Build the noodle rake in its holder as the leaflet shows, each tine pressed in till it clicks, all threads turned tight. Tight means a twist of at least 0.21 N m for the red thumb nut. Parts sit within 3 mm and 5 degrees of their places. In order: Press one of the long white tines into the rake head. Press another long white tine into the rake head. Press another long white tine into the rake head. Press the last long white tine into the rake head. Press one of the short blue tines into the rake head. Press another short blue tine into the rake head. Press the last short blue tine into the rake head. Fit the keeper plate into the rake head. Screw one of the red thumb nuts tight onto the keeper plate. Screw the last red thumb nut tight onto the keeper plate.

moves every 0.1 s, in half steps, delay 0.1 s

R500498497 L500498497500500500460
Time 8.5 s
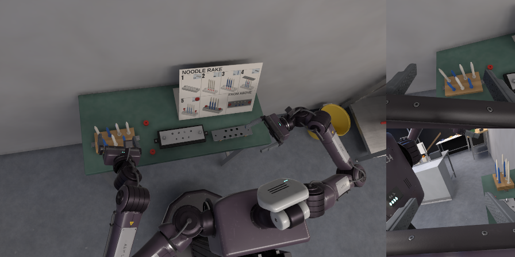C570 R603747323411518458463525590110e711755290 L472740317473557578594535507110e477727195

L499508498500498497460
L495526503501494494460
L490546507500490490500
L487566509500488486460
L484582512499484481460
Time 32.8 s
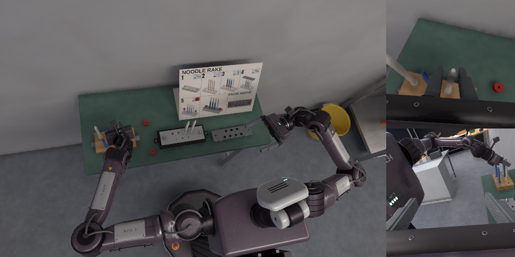C570 R603747323411518458463525590110e711754290 L461801351473567569593500537024e460735231

L502498499
hold
hold
L503498498
hold
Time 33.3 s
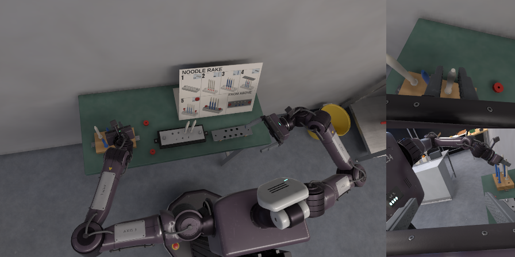C570 R603747324411518458463525590110e711754290 L462801351473567569593500537024e460735231

hold
L502498499500500500476
hold
hold
hold
hold
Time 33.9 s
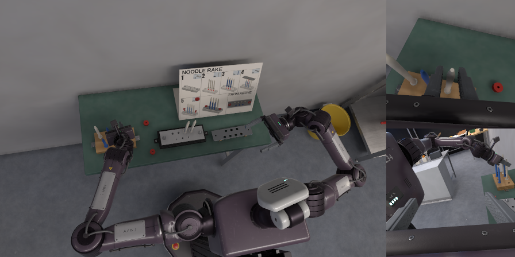C570 R603747323411518458463525590110e711754290 L462801351473567569593500537024e460734232

hold
hold
L502484499
L502466499
L500454497
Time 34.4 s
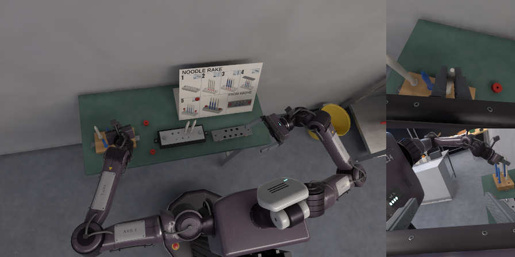C570 R603747324411518458463525590110e711754290 L462798351473567569593500537011e460735231

L500448497
L509458499
L517478500
L538492502500502500500
L562494505500504500500
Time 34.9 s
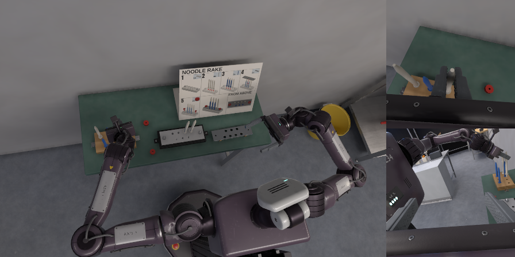C570 R603747323411518458463525590110e711754290 L464790351473567569593500537011e460734231

L581496506500506500500
L595496506500506500500
L601496504500508500500
L602496506500508500500
L601496507500506500500e505464590
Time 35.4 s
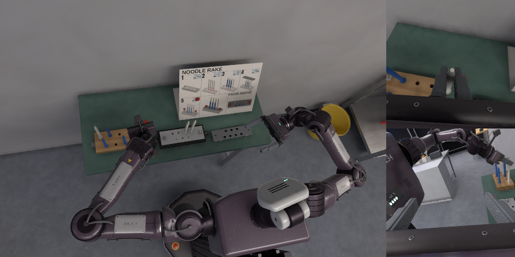C570 R603747323411518458463525590110e711754290 L489789353477567571595500531011e459730242

L601496507500506500500e514458598
L601494507500508500500e522462603
L601496504500508500500e533464612
L601496504500506500500e546464612
L600496505500506500500e559468613
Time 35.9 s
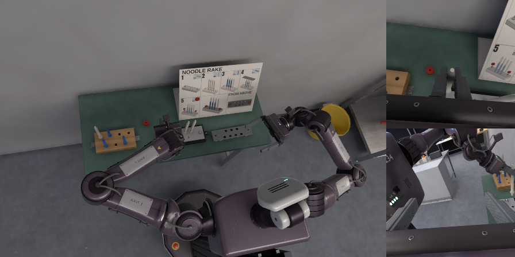C570 R603747324411518458463525590110e711754290 L520788356482567572597500524011e467718275

L587502504500506500500e560478597
L571508503e555486577
L544518500499502498500
L519526499
L503520498502502499500
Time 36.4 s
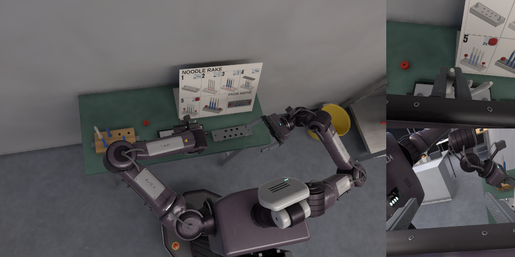C570 R603747324411518458463525590110e711754290 L536792357485567572598500521011e479716293

L498508497
hold
hold
hold
hold
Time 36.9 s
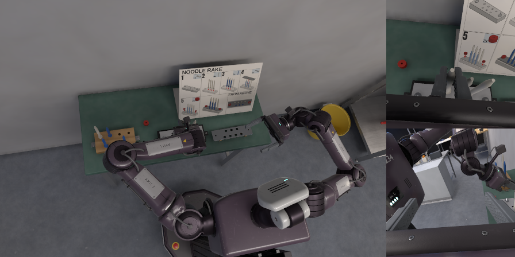C570 R603747323411518458463525590110e711754290 L536793357486567573598499520011e478717292

hold
L498498497
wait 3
L499500498
L499504498
L499508496
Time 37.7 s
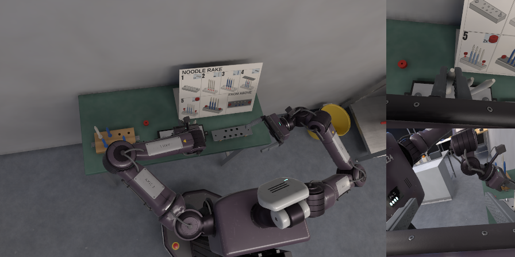C570 R603747324411518458463525590110e711754290 L536793357486567573598500520011e478717292

L499508496
L500508497
L499510498
L500510497
L500510497
